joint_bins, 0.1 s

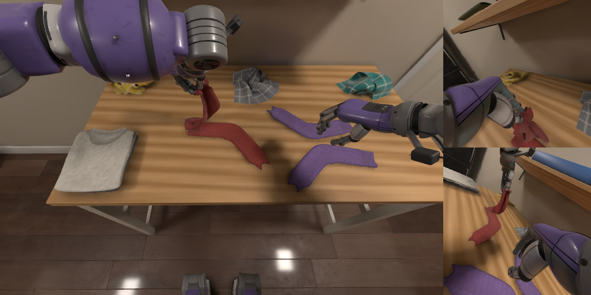R joints 115 90 -110 123 87 -27 -11, 431 -275 932, 14 11 -98, 76 63 17, 26, tips 15 26 124, 21 67 125, 4 68 125, -12 68 122. L joints 115 25 -97 104 48 -97 139, 570 66 983, 28 -18 -94, -59 -81 -2, 0, tips 13 -37 124, 22 -49 125, 2 -48 125, -12 -47 122. Torso joints 437. Base. Head 0 57. Camera 154 0 1307, 54 0 -84, 0 -100 0

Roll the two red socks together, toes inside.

128 128 128 128 128 128 128 70 128 128 128 128 128 128 128 128 128 128 128 128 126 125 127 128 126 126 130 0 128 128 128 128 128 128 128 128 128 128 128 128 128 128 128 128 128 128
